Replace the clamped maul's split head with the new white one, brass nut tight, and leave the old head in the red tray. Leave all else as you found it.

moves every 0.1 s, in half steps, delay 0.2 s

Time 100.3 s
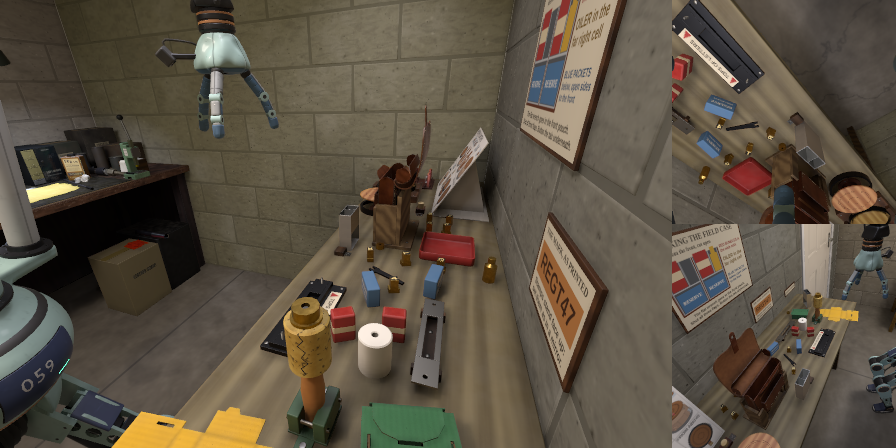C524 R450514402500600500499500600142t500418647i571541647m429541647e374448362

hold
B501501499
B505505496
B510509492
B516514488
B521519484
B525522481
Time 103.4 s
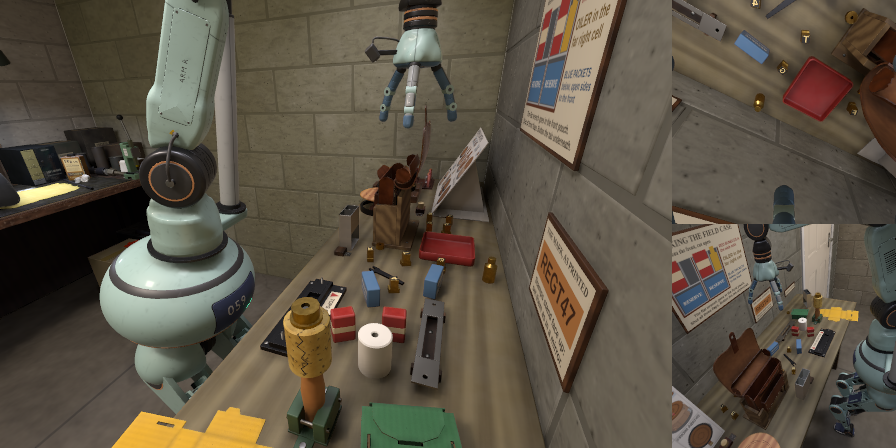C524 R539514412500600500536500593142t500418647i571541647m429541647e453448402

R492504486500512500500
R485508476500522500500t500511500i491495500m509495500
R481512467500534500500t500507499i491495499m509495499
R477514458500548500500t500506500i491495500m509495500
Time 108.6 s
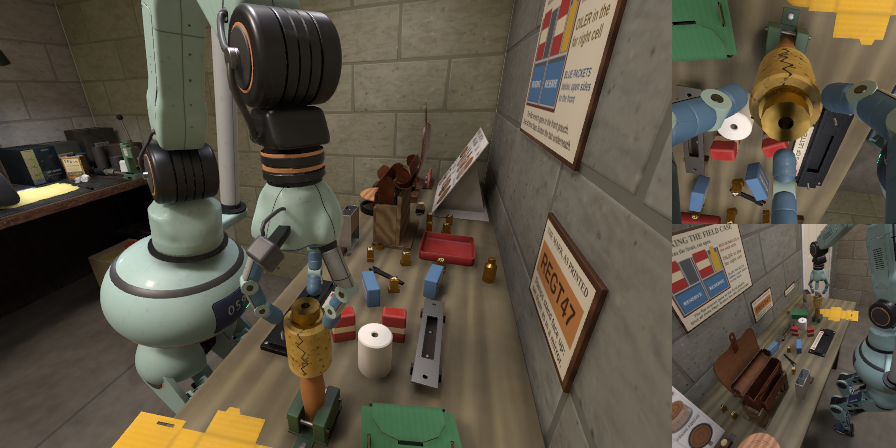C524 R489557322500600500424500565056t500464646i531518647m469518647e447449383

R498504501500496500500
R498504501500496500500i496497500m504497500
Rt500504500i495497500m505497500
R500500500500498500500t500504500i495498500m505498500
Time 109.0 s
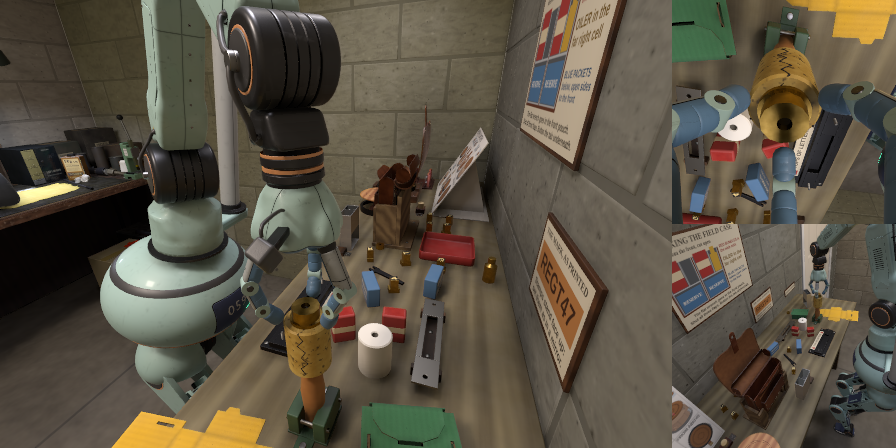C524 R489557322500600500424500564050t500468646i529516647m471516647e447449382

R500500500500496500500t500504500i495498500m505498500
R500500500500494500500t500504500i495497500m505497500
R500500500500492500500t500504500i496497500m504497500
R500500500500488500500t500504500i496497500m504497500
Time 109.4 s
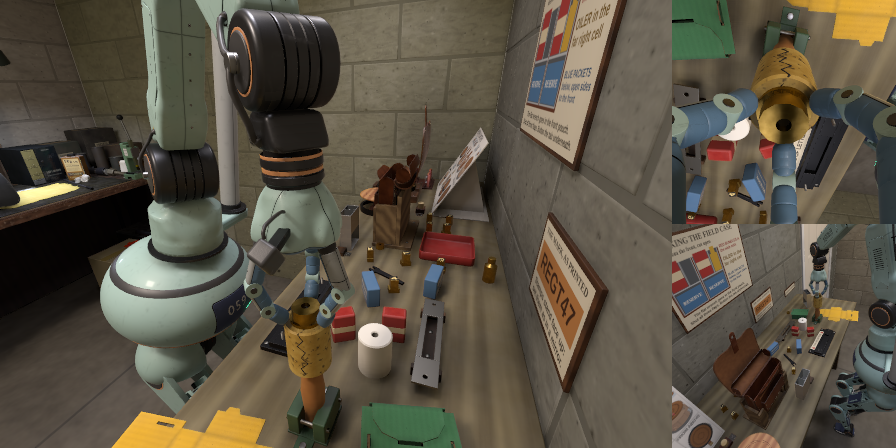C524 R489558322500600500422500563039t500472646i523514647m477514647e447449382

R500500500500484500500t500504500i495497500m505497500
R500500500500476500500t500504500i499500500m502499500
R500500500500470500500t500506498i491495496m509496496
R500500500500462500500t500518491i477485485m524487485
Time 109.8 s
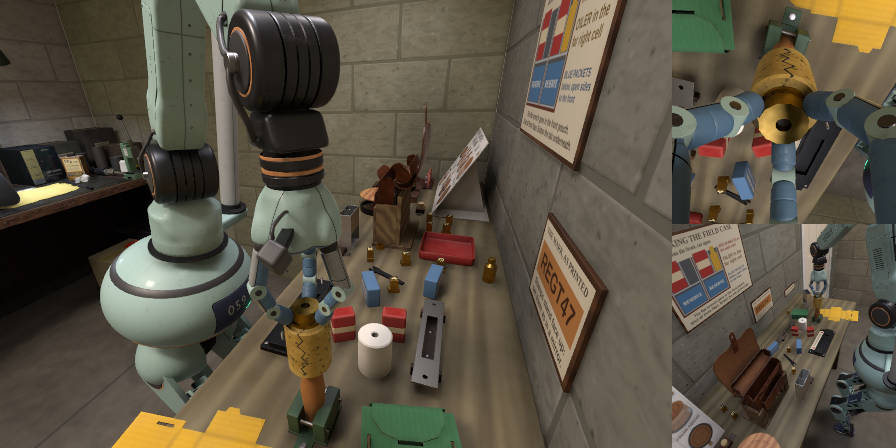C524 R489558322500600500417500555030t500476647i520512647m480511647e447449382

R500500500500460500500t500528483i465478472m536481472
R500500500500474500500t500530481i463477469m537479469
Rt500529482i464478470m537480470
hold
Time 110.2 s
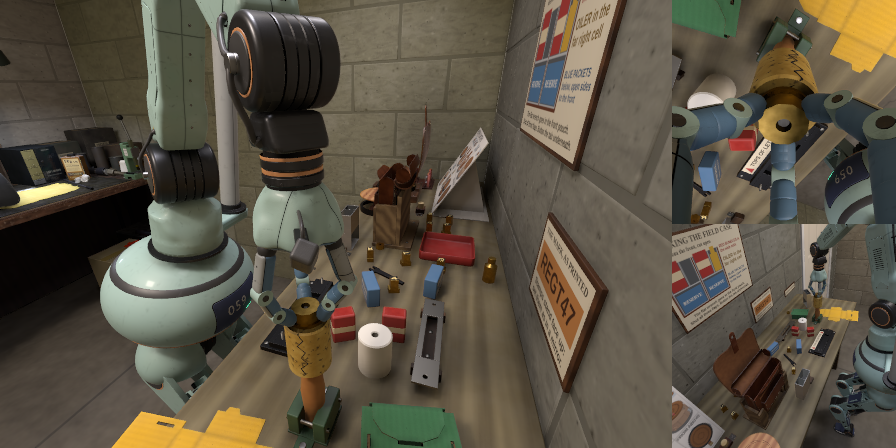C524 R489558322500600500405500531026t500479646i518511646m482510646e447449382

hold
Rt500528483
hold
R499496498
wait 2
R497496499499454498500t500524486i468481476m532482476
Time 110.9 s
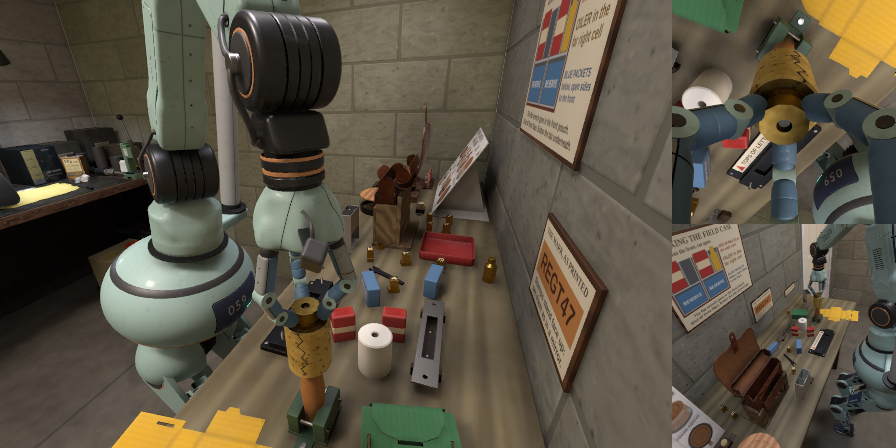C524 R489558322499600500404499527026t500479645i518511646m482511646e447449382

R497496499499408498500t500521489i471483481m528484481
R499496498500394500500t500519491i474484484m526485484
R499496498500392500500t500517491i476485485m524487485
R500496500500392500500t500516493i478486487m523488487
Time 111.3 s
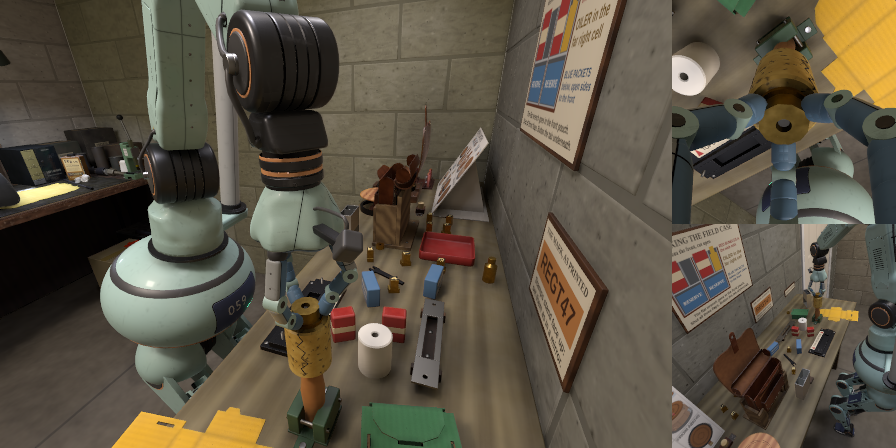C524 R488558322500600500401500484026t500479646i518511646m482510646e447449382

R500498500500390500500t500515493i479487488m522489488
R500498500500392500500i480487488m521490488
R500496500499392498500i481487489m521490489
R500498500500392500500t500514494i481488489m520490489
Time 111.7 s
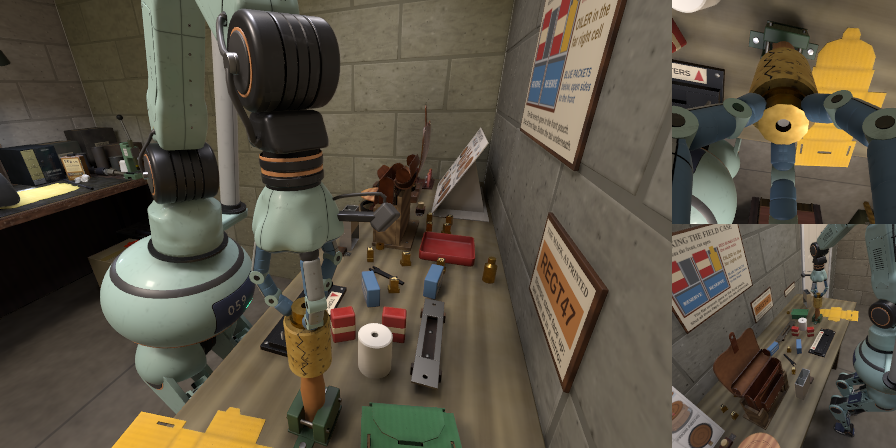C524 R488558322500600500445500416027t500478646i518511646m482510646e447449382

R500498500500392500500
R500498500500390500500
R498498501500392500500i482488490m519491490
R498498501500390500500
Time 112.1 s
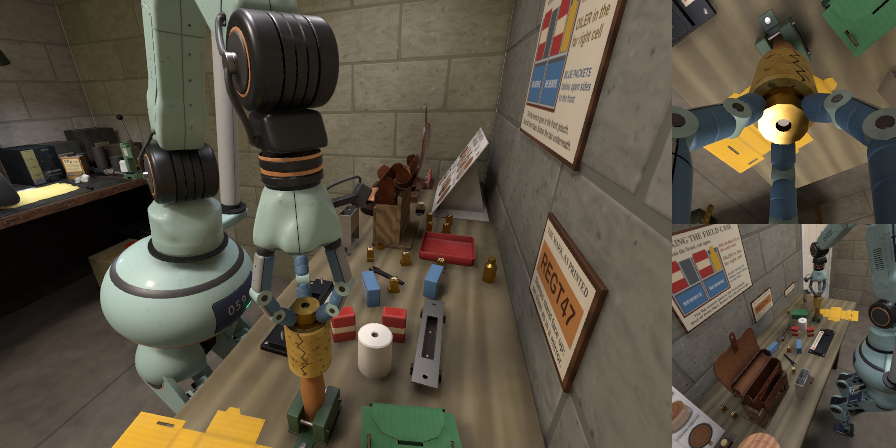C524 R489558322500600500523500403027t500478646i518511646m482510646e447449382

R498498501500392500500
R498498501500392500500
R500498500500390500500
R498498501498392501500
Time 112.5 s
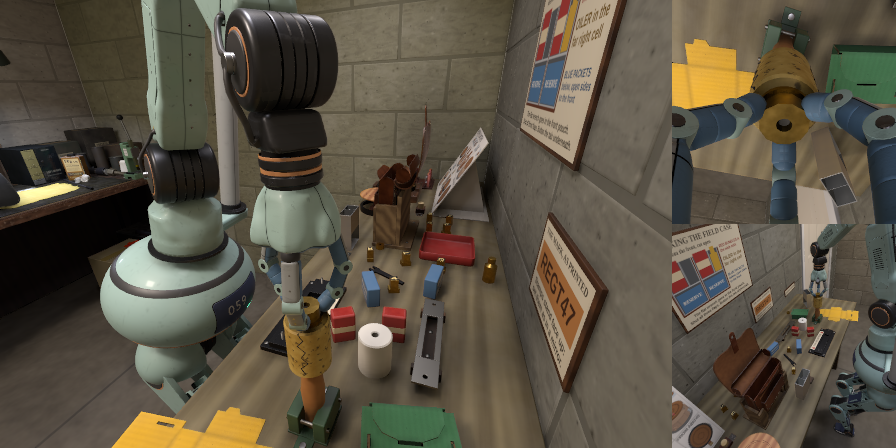C524 R489557322500600500588500452027t500478646i519511647m482510646e447449382

R498498501498392501500
R498498501500392500500
R498498501500392500500
R498498501498394501500
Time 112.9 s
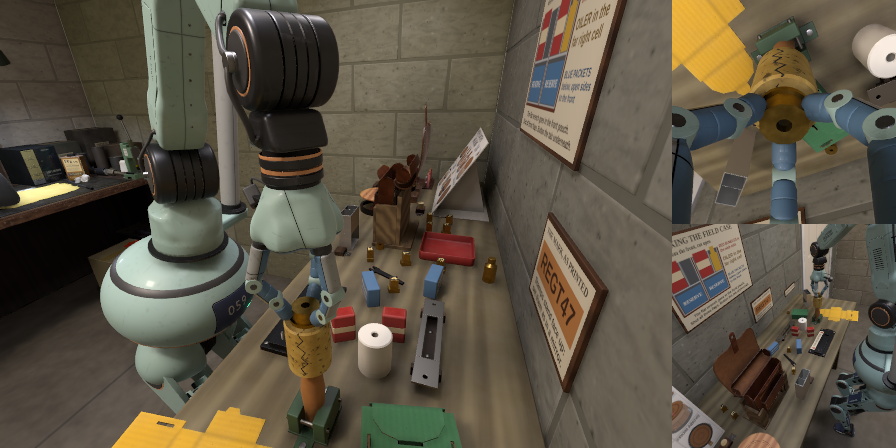C524 R489557322500600500595500532027t500478646i518511647m482511646e447449383

R498498501498392501500
R498496501500390500500
R497496499500390500500
R497496499498392501500
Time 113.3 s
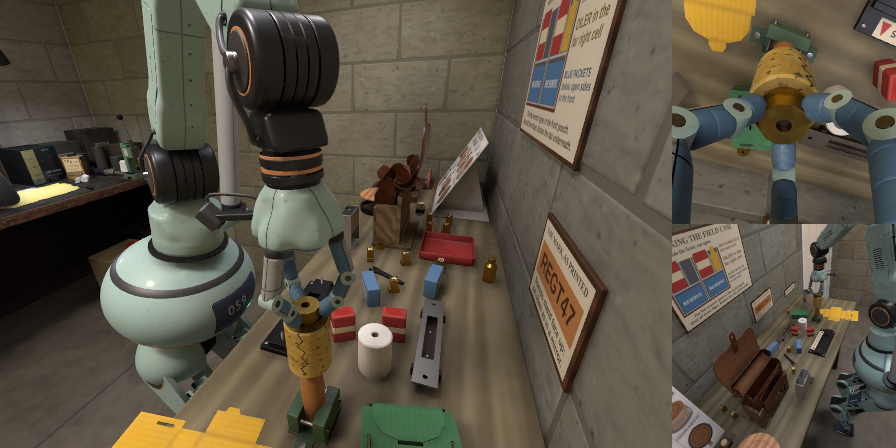C524 R489557322500600500541500591027t500478646i518511646m482510646e446449383

R498496501498400501500
R499496498500438500500
hold
hold
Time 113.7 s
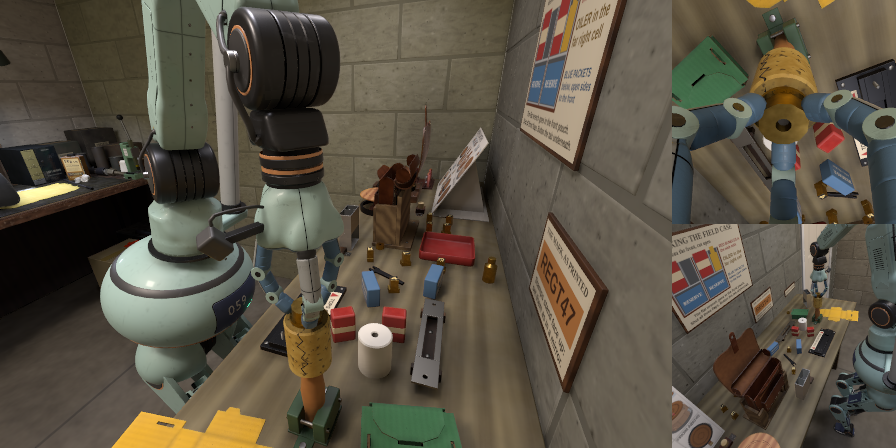C524 R489557322500600500468500595027t500478646i518511646m482510646e446449383

hold
R497496499500504500500t500507497i491493495m510495495
R497496499500506500500t500499500i499500500m501500500
R500498500498510501500t500498500i502501500m498501500
R500498500498518501500t500496500i504502500m497502500
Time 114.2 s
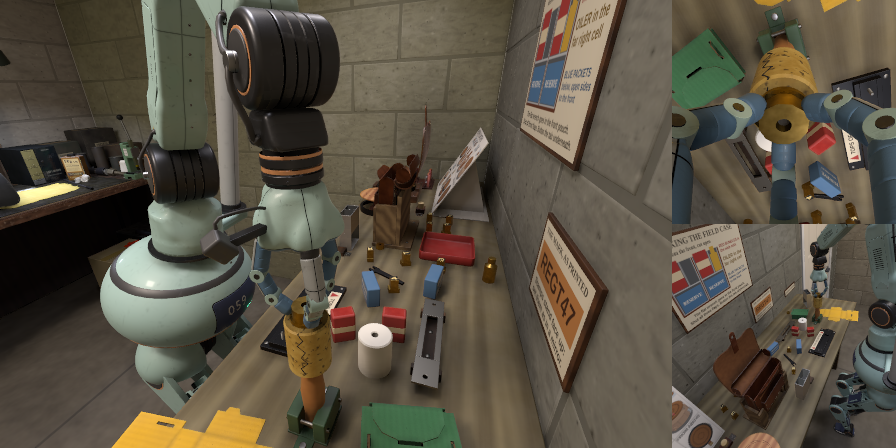C524 R489557322500600500465500594027t500478646i518511647m481510646e447449383

R500498500500552500500
R500500500502590499500m498501500
R500500500500608500500i502501500m498501500
R500500500500610500500
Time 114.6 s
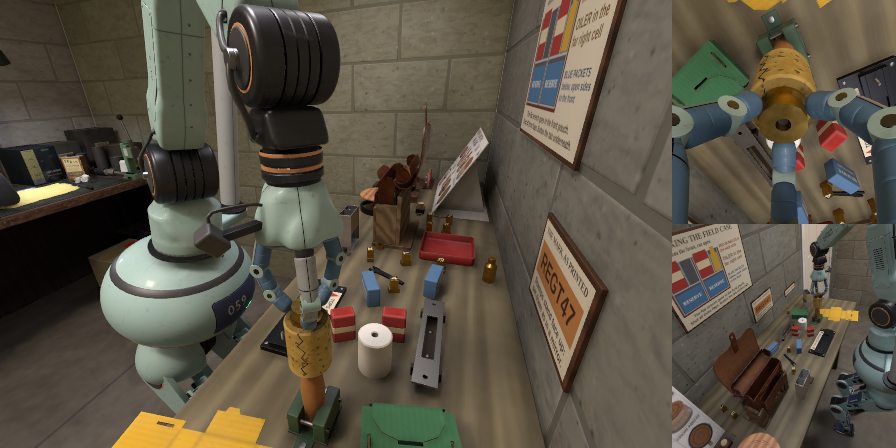C524 R488557322500600500485500599034t500474646i521513647m478512647e446449383

R500500500500610500500t500499500
R500500500500610500500
R500500500500608500500i501500500
R500500500500608500500
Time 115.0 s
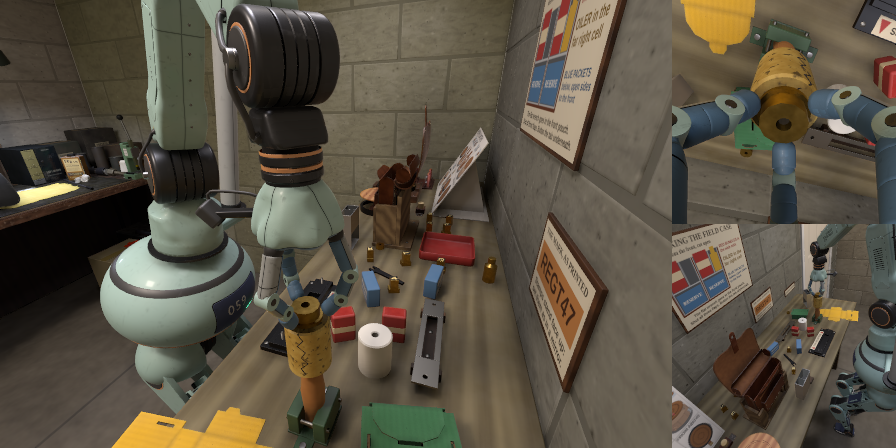C524 R488557322500600500562500578038t500473646i523514647m477513647e446449383

R500500500500610500500
R500500500502608499500
R500500500502610499500
R499500498500608500500
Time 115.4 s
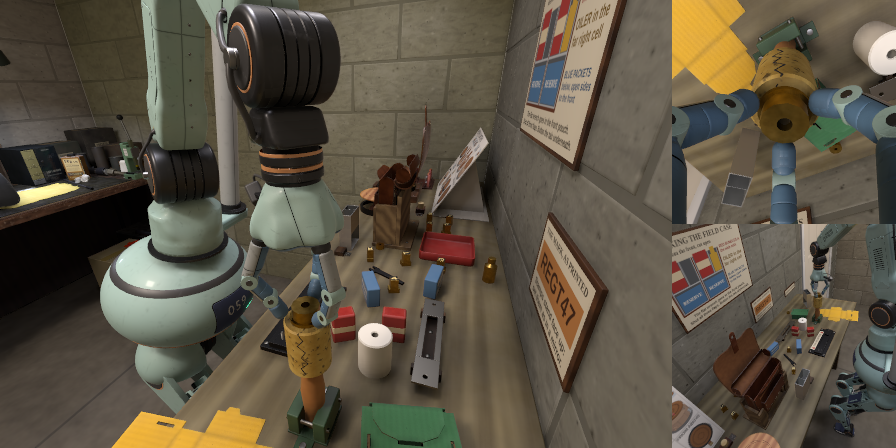C524 R488557322500600500600500507039t500473646i524514647m477513647e446449383

R500500500500608500500
R500500500500610500500
R500500500500608500500
R500500500500608500500
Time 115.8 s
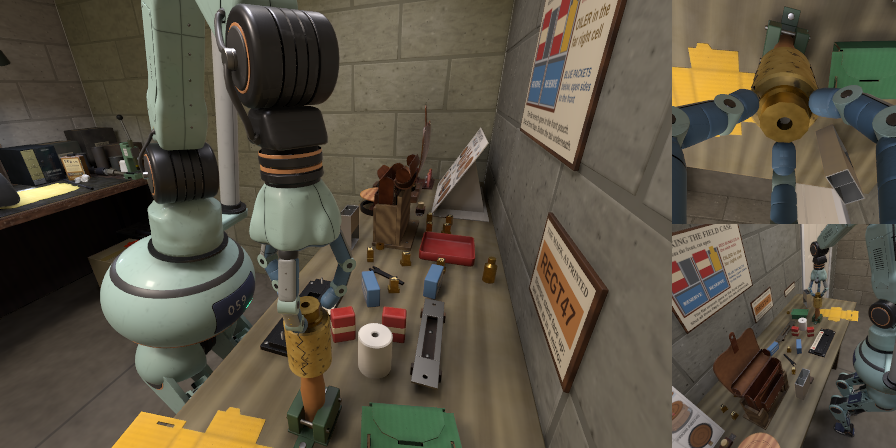C524 R488557322500600500572500431039t500473646i524514647m477513647e446449383

R500500500500608500500
R500500500500610500500
R500500500500610500500
R500500500500610500500
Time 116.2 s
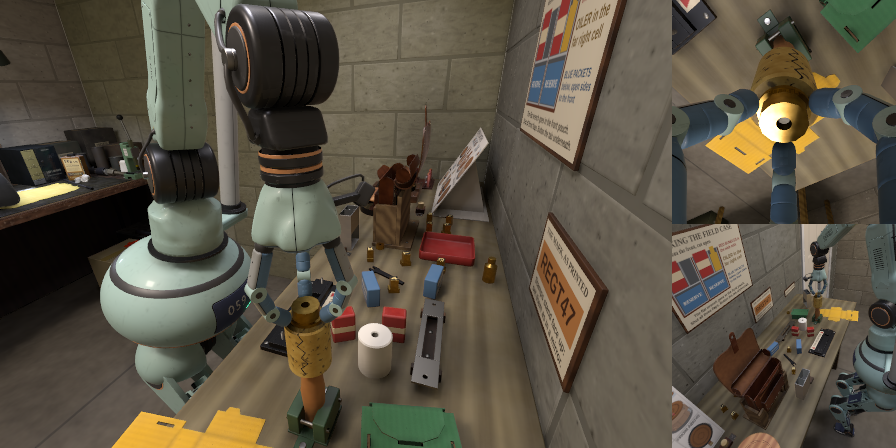C524 R488557322500600500498500400039t500473646i524514647m477513647e446449383

R500500500500608500500
R500500500500608500500
R500500500500608500500
R500500500500610500500t500504501i495497500m505497500
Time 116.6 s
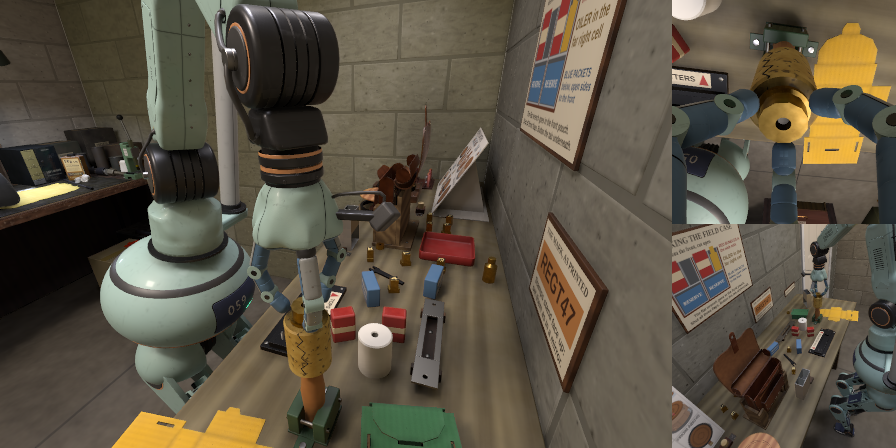C524 R488557322500600500424500435039t500473646i524514647m477513647e446449383

R500500500500610500500
R500500500500602500500t500504500
R500500500500560500500t500506500i495497500
R500500500498516501500t500502499i499500499
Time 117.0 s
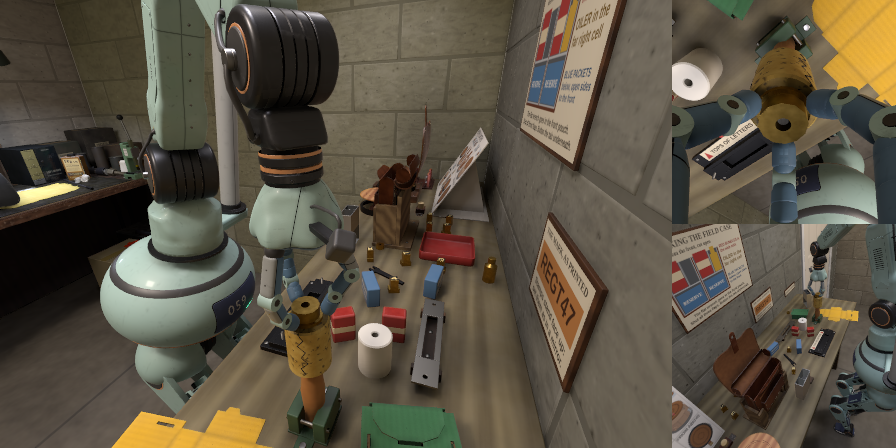C524 R488557322500600500401500512033t500475647i521512647m479512647e446449383

R500500500498490501500t500507497i492496496m509494496
R500500500500474500500t500512494i485492492m516490492
R500500500500442500500i486492493
R500500500500410500500t500511496
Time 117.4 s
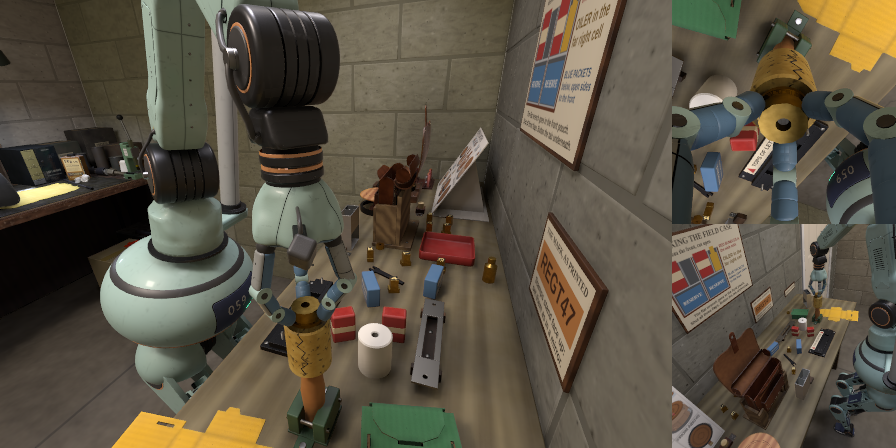C524 R488557322500600499406500534030t500477647i519511647m480512647e446449383

R500500500500392500500m515492493
R498498501500390500500t500512495i486491493m517491492
R498498501500392500500t500513494i484490491m519490490
R500500500500392500500t500515493i482489490m520489489
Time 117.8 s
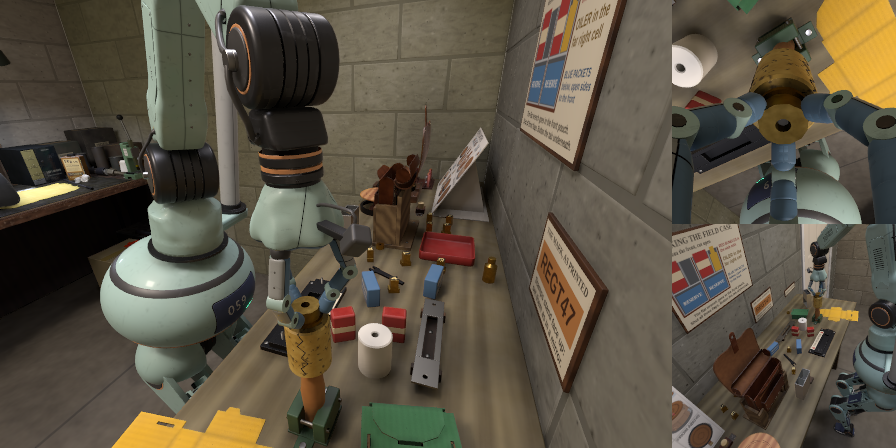C524 R489557322500600500403500474027t500478646i518511646m481511647e446449383

R500500500500394500500
R498498501500392500500
R498498501500392500500
R498500501500390500500
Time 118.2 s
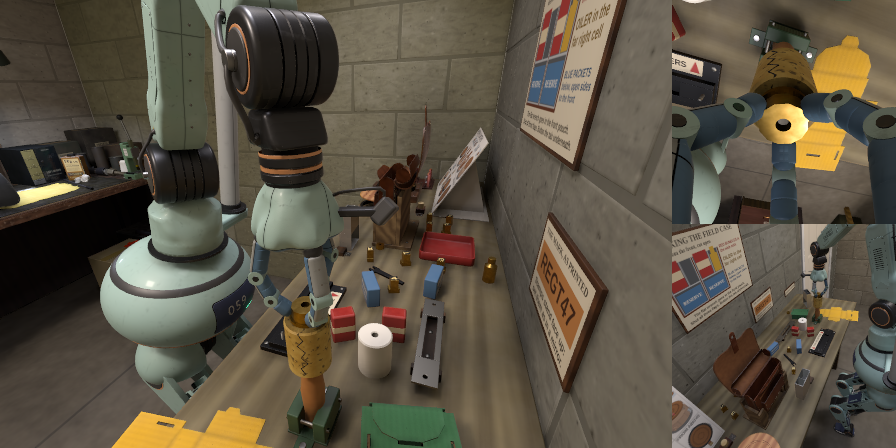C524 R489557322500600500454500411027t500478646i518511646m481511647e446449383

R498500501500392500500
R498498501500394500500
R500498500500390500500
R500500500500392500500
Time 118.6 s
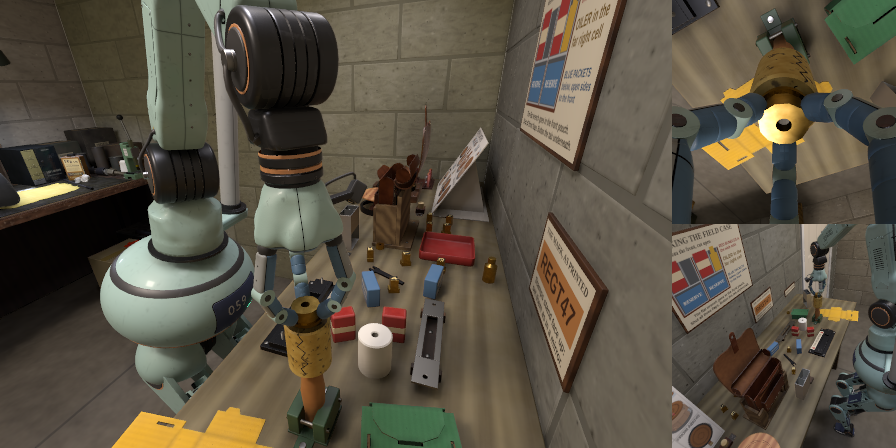C524 R489557322500600500533500406027t500478646i518511646m482511646e446449383

R498498501498392501500
R498498501498392501500
R499500498500392500500
R499498498500390500500
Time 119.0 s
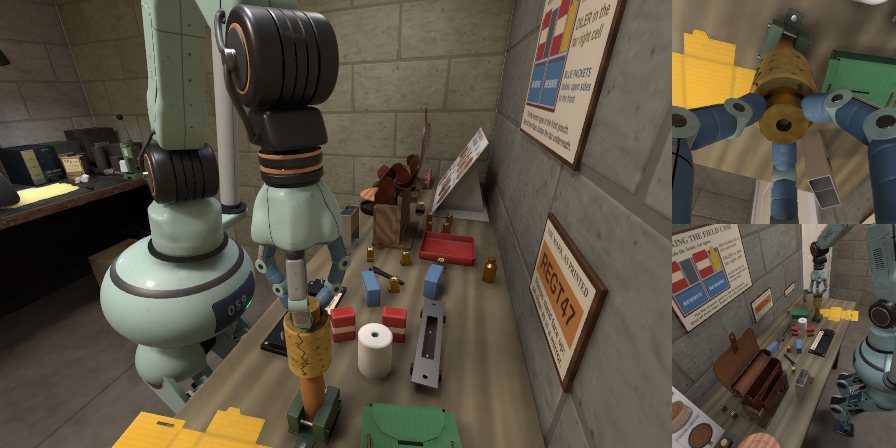C524 R489557322500600500592500461027t500479646i518511646m482511647e446449383

R500498500500392500500
R500500500500392500500
R499498498498392501500
R499498498498392501500
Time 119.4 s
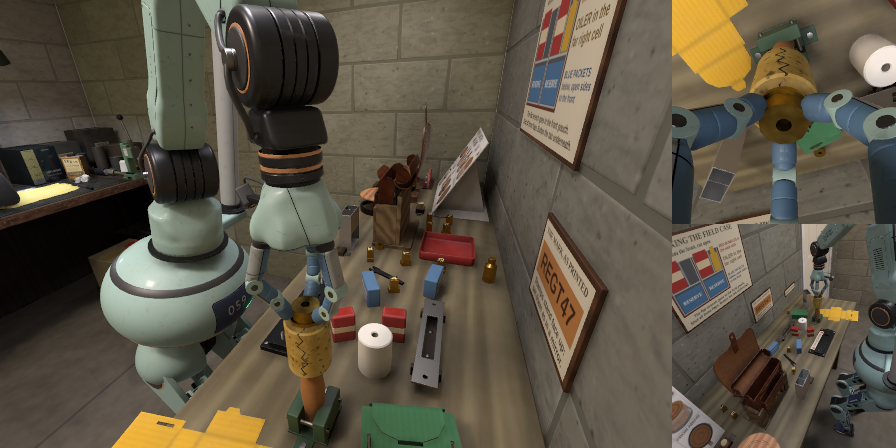C524 R489557322500600500591500541027t500478646i518511646m482511647e446449383

R500498500500392500500
R500498500500392500500
R500498500500392500500
R500498500500398500500
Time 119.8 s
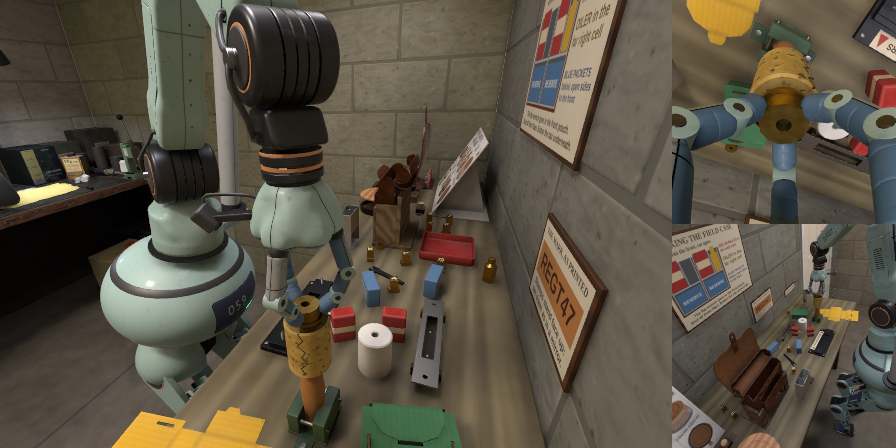C524 R489557322500600500531500595027t500478646i518511646m481511647e446449383

R500498500500438500500
hold
Rt500510496i488492494m515493493
hold
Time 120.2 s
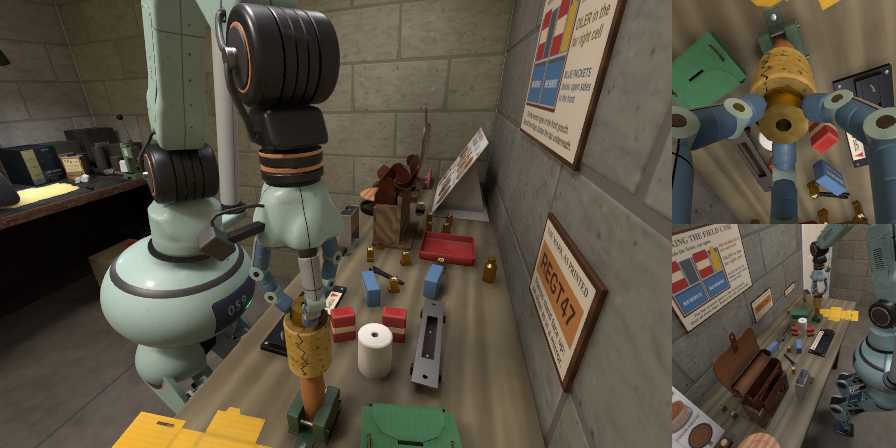C524 R488557322500600500465500594027t500478646i518511646m481511647e446449383

Rt500507497i491494496m511495495
R500498500500502500500t500503499i496498499m504498499
R500498500500506500500t500499500i500501500m499500500
R500498500500508500500t500497500i502502500m497501500
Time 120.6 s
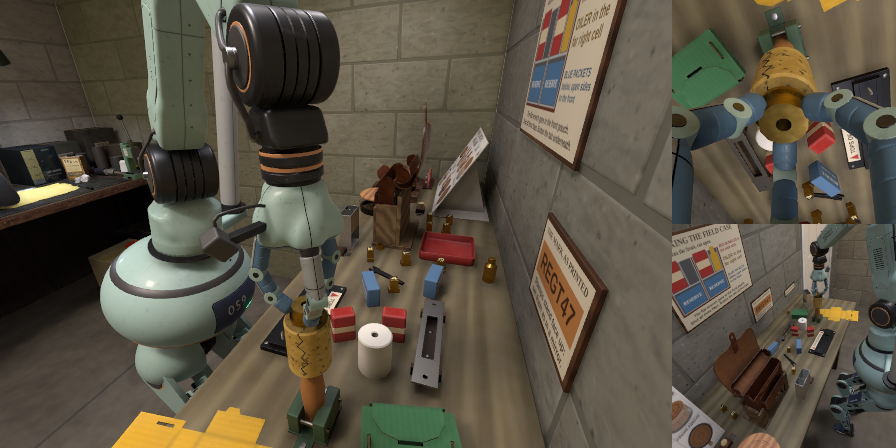C524 R489557322500600500464500593027t500478646i519511646m482511647e446449383

R500500500500518500500t500496499i503502499m496502499
R500500500500552500500
R500500500500588500500t500499500m498501500
R500500500500606500500t500499500i502501500m498501500
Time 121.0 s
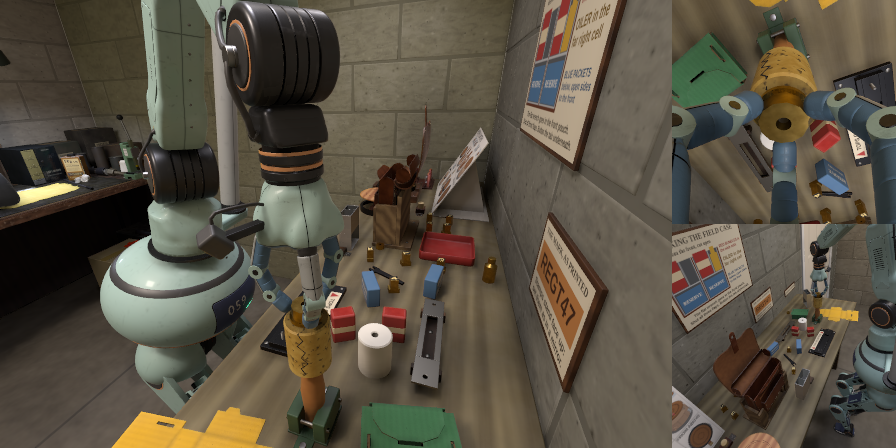C524 R489556322500600500472500596033t500475646i521512646m479513647e446449383

R500500500500610500500t500499501
R500500500500610500500i501501501m499500500
R500502500500608500500
R500502500500608500500
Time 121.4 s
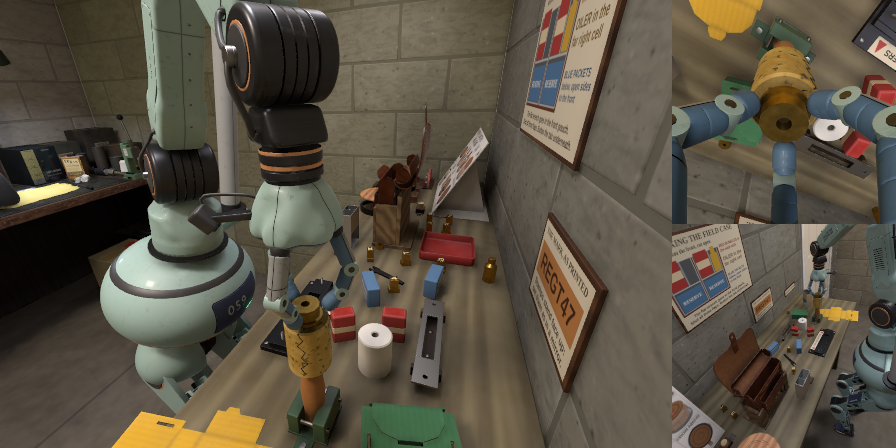C524 R489556322500600500545500589038t500473646i523513646m476514646e446449383

R500500500500608500500
R500500500500606500500
R500500500502608499500
R500500500502610499500
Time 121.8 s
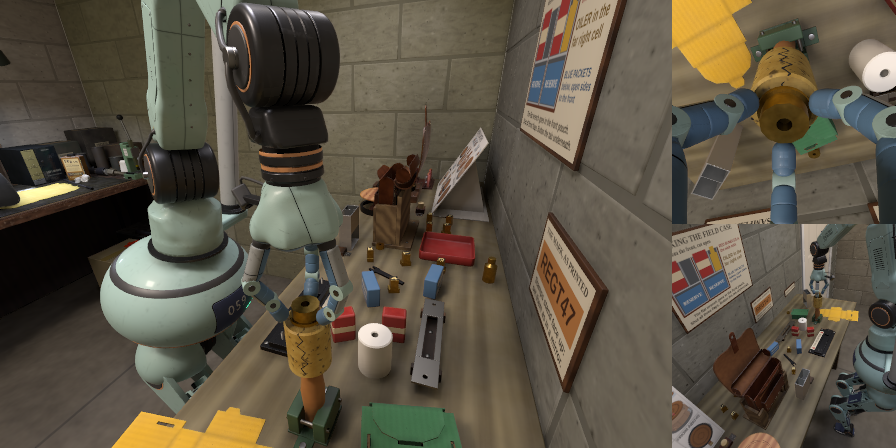C524 R489557322500600500596500527039t500472647i524514647m476514646e446449383

R499500498500608500500
R500500500500608500500
R498500501500608500500
R498500501500608500500
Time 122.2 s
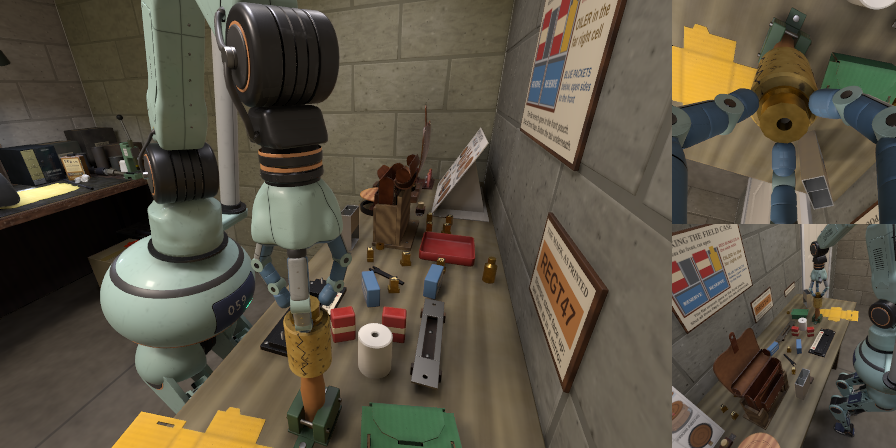C524 R488557322500600500585500447039t500472647i524514647m476514646e446449383

R500500500500608500500
R500500500500610500500
R500500500500610500500
R500500500500610500500
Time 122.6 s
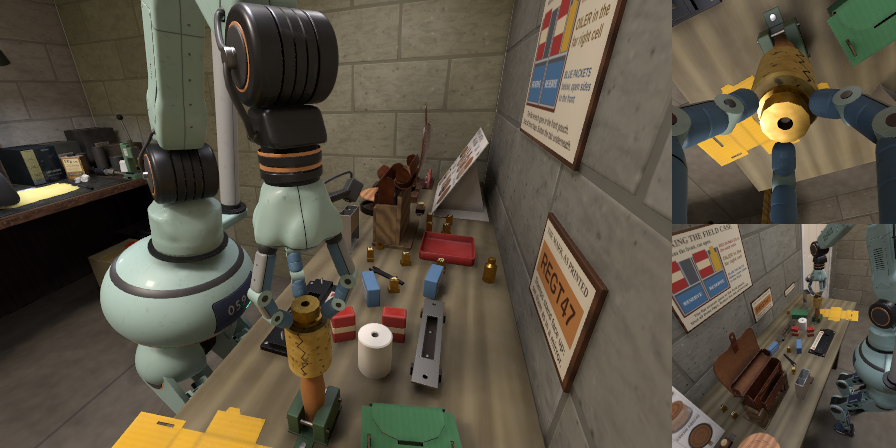C524 R488557322500600500518500402039t500472647i524514647m476514646e446449383

R500500500499610498500
R500500500499608498500
R500500500500610500500
R500500500500610500500
